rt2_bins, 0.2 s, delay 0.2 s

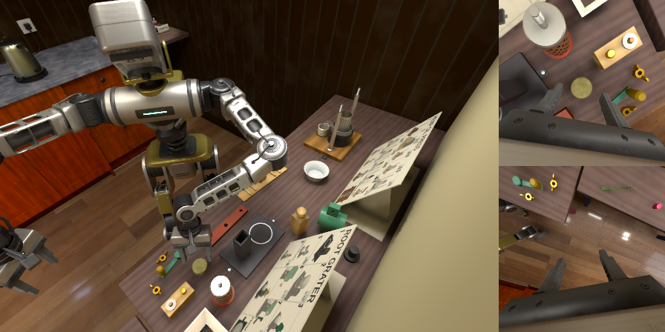R 523 -272 247, 0 0 -100, 97 -26 0, 63. L 464 69 75, 25 -2 -97, -10 -99 0, 69. Base. Camera 837 204 846, -69 9 -72, 16 99 -4

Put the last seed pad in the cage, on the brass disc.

0 128 128 128 128 128 128 109 128 128 124 128 128 128 95 128 128 128
